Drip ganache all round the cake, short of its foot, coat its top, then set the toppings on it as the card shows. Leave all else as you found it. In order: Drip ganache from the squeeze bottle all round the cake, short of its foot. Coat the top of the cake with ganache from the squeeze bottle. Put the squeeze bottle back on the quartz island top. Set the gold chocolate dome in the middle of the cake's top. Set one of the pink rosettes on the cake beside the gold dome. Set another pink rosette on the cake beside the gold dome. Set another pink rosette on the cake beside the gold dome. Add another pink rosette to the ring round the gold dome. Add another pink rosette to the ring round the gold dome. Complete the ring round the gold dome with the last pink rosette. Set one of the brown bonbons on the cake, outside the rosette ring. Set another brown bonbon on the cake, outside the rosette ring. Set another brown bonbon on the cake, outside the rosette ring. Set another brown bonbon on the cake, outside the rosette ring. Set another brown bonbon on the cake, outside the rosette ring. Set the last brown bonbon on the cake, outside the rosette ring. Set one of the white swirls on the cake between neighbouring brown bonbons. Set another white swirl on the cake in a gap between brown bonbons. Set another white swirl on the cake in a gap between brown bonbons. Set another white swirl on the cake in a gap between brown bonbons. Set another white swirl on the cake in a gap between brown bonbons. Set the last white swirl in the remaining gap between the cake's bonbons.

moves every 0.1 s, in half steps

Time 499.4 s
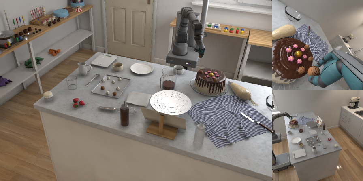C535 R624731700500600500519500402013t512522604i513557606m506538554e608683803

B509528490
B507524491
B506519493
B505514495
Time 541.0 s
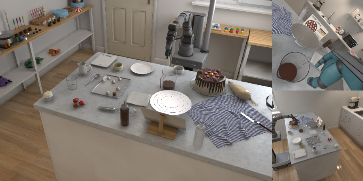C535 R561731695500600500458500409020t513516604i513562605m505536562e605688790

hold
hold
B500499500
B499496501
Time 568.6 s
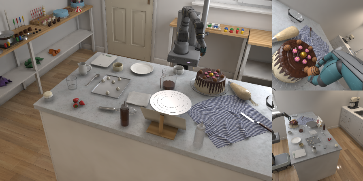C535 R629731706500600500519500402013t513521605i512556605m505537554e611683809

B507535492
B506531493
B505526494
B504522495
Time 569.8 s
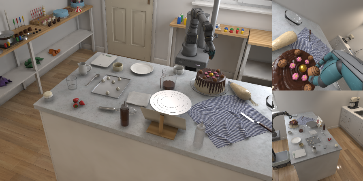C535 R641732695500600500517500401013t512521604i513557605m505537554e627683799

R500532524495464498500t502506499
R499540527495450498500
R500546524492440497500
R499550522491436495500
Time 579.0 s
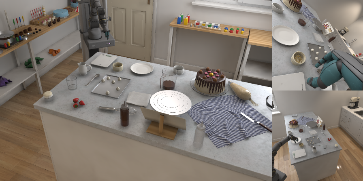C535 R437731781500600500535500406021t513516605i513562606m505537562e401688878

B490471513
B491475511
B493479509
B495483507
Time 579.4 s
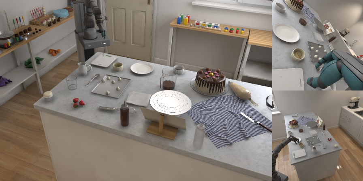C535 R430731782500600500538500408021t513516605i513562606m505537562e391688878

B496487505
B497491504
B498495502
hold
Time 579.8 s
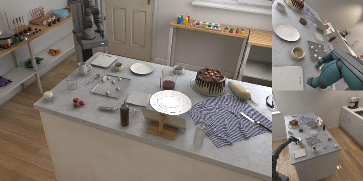C535 R427731782500600500539500408021t513516605i513562606m505537562e387688878

hold
hold
B500498501
B502495503
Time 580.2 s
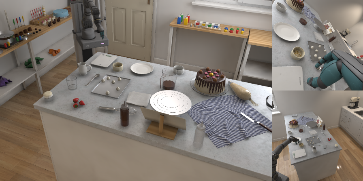C535 R427731782500600500539500408021t513516605i513562606m505537562e386688878

B504490505
B506484508
B508479511
B510474515
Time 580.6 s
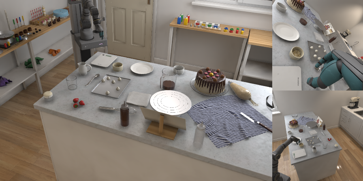C535 R426731779500600500541500409021t513516605i513562606m505537562e383688874

B511469517
B513464519
B515460522
B517456524
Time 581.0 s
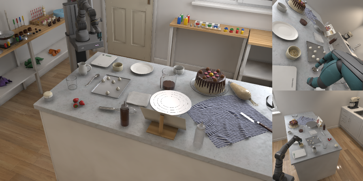C535 R422731771500600500546500411021t513516605i513562606m505537562e374688864

B518452526
B520448528
B522445531
B523442532
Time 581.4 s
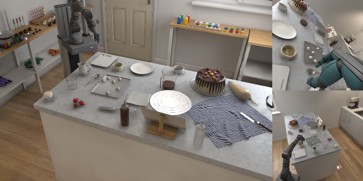C535 R418731760500600500554500416021t513516605i513562606m505537562e363688848

B524439534
B525436535
B526434536
B527432537
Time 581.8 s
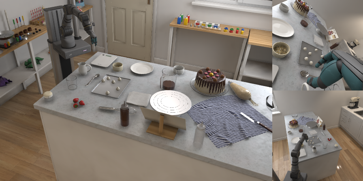C535 R414731744500600500562500421021t513516605i513562606m505537562e350688826

B527431538
B528430539
B528430539
B528430539
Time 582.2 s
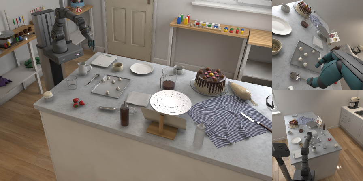C535 R412731728500600500571500429021t513516605i513562606m505537562e339688802

B528430539
B528430539
B527431538
B527432537
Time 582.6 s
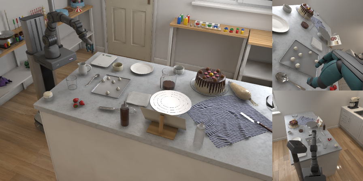C535 R412731711500600500578500438021t513516605i513562606m505537562e331688776

B526434536
B525436535
B524438534
B523441532
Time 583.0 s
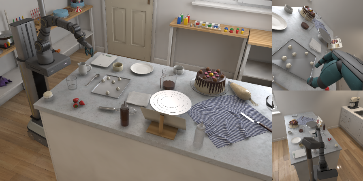C535 R413731695500600500584500446021t513516605i513562606m505537562e326688751

B522444531
B521448529
B519451527
B517455524
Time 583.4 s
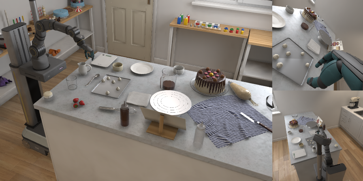C535 R416731682500600500589500454021t513516605i513562606m505537562e324688731

B515459522
B513464520
B512469517
B510474514
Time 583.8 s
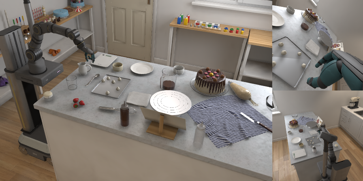C535 R418731673500600500591500459021t513516605i513562606m505537562e323688716

B508478512
B506483509
B504489506
B502494503
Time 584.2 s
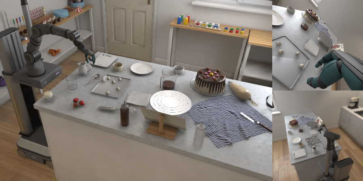C535 R419731669500600500592500462021t513516605i513562606m505537562e323688710

hold
hold
hold
R513508520500498500500i500501500
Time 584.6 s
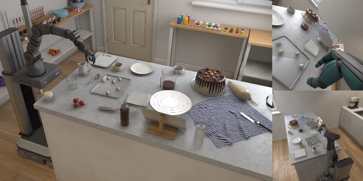C535 R419731669500600500592500462021t513516605i513562606m505537562e323688709

R527520541500496500500
R546538569500490500500
R560552590500486500500
R566566600500482500500
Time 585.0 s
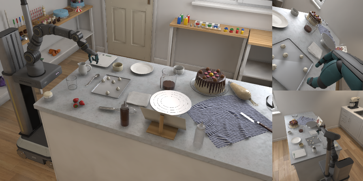C535 R425736678500600500594500466021t513516605i513563606m505537562e326689711

R570576603500480500500
R566588600500478500500
R562596595500478500500
R556606587500478500500
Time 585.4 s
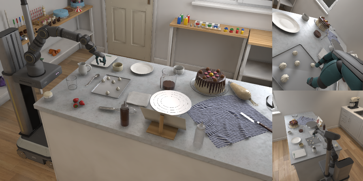C535 R436749693500600500597500476021t513516605i513563606m505537562e333693713

R550616578500478500500
R541624563500480500500
R532626547501482497500
R520614530501486497500
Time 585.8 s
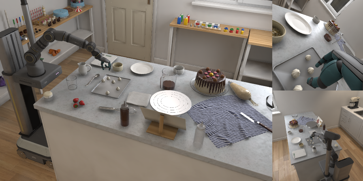C535 R443767704499600500599501487021t513516605i513563606m505537562e342700714

R509592516
R503558507500494500500
R501530502
hold
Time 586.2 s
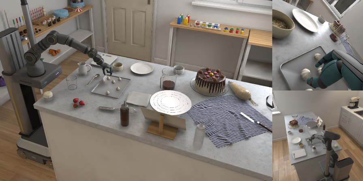C535 R444779707500600500600500491021t513516605i513563606m505537562e345704713

hold
hold
hold
hold
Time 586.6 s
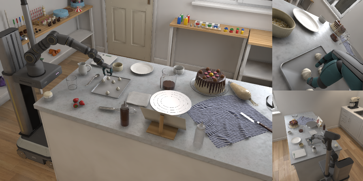C535 R444780707500600500600500492021t513516605i513563606m505537562e345705713

hold
R499498498
hold
hold
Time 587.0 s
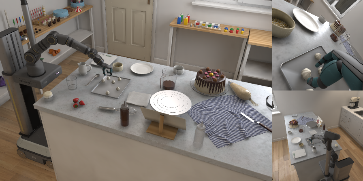C535 R444779707500600500600500492021t513516605i513563606m505537562e345704713

R501524502
R504546505
R504556505
R505548502
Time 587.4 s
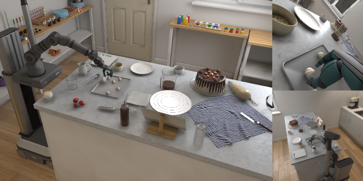C535 R445785707500600500600500492021t513516605i513563606m505537562e347707713

R502528499
hold
R499504498
hold
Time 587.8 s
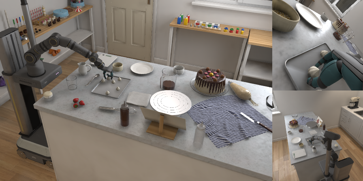C535 R445788707500600500600500492021t513516605i513563606m505537562e348708713

hold
hold
Rt500503500i500495500
Rt500505500i500493500
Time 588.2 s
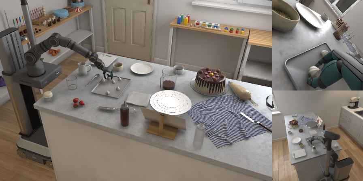C535 R445788707500600500600500492021t513516605i513562606m505537562e348708713

Rt500505500i500493500
Rt500505500i500493500
Rt500502500i500496499
Rt500506499i501492498m500500499
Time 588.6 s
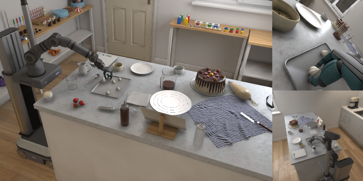C535 R445788707500600500600500492015t513519605i512557606m505537562e348708713

Rt500507498i501492497m500500497
Rt500509498i501491498
Rt501509498m500500497
Rm500500497
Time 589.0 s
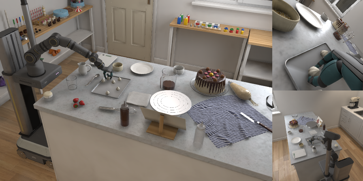C535 R445788707500600500600500492014t512519605i512556606m506537559e348708713

hold
hold
R499478498m500500497
R500452500
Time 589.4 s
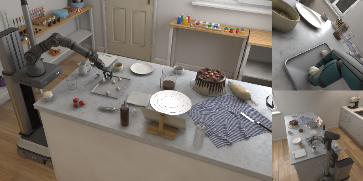C535 R445788707500600500600500492014t513520605i512556606m506537556e348708713

R498418501
R494392505500498500500
R486374513500494500500
R476368524500488500500
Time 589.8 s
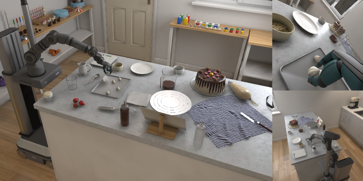C535 R445774708500600500600500493014t513520605i512556606m506537554e344703714

R463370534500486500500
R454374545500482500500
R444382556500482500500
R436390563501480502500
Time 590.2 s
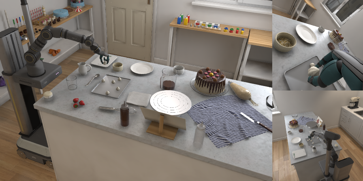C535 R438754714500600499600500501014t513520605i512556606m506537554e335694715

R430400573501480502500
R424408575501480502500
R421418579500482500500
R421428579500484500500
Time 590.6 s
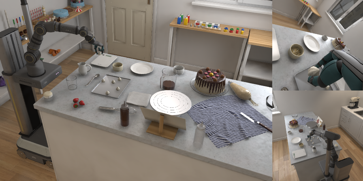C535 R427739726500600500599500512014t513520605i512556606m506537554e323687718

R431444570
R444460556501492502500
R464476533
R481488517
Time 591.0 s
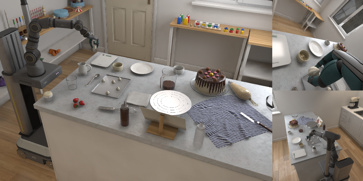C535 R417732736500600500599500517014t513520605i512556606m506537554e314683720

hold
hold
hold
hold
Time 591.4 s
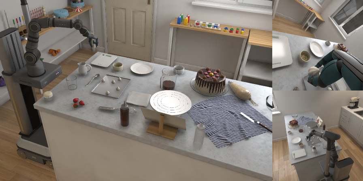C535 R417731737500600500599500517014t513520605i512556606m506537554e314683721

B500501499
B498504497
B496509495
B494515491
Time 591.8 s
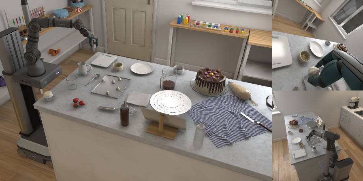C535 R417731737500600500599500516014t513520605i512556606m506537554e314683722

B492520488
B490525485
B488530482
B486534479
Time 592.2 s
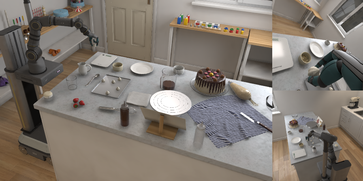C535 R417731743500600500599500512014t513520605i512556606m506537554e313683732

B485538476
B483543474
B482547471
B480551469
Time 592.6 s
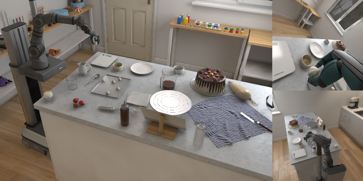C535 R418731751500600500600500504014t513520605i512556606m506537554e314683749

B479555467
B478558465
B477561463
B476563461
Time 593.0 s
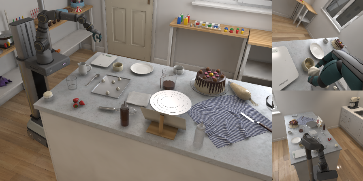C535 R421731763500600500600500494014t513520605i512556606m506537554e317683771

B475565460
B475567459
B474569458
B474571457
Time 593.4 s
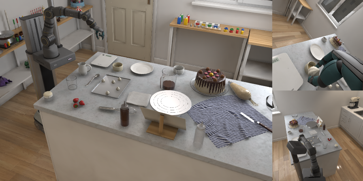C535 R426731776500600500598500482014t513520605i512556606m506537554e324683797

B473571457
B473571456
B473571456
B474571457
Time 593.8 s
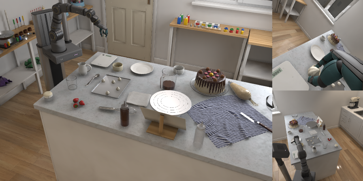C535 R432731790500600500595500469014t513520605i512556606m506537554e334683823

B474571458
B474570458
B474568458
B475566459
